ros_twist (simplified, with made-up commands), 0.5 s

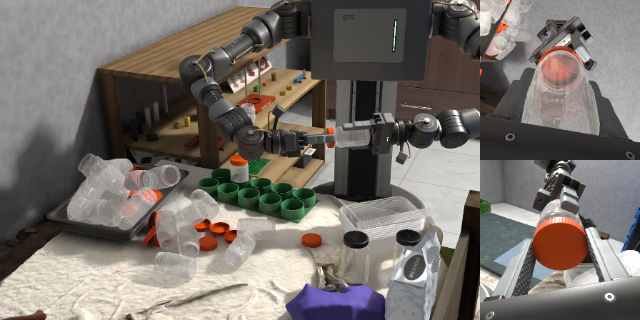R 509 -94 266, -26 97 0, 90 24 35, 54. L 495 -47 266, 26 -97 0, 28 7 96, 53. Base. Camera 1983 2 923, -88 -20 -44, -20 98 -5

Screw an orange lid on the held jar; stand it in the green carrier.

right_twist: {linear: {x: -0.001, y: 0.007, z: -0.001}, angular: {x: -0.27, y: 1.05, z: 0.00}}
right_gripper: {position: 0.045}
left_twist: {linear: {x: 0.000, y: -0.002, z: 0.001}, angular: {x: 0.28, y: -1.05, z: 0.01}}
left_gripper: {position: 0.044}
cmd_vel: {linear: {x: 0.000, y: 0.000}, angular: {z: 0.000}}
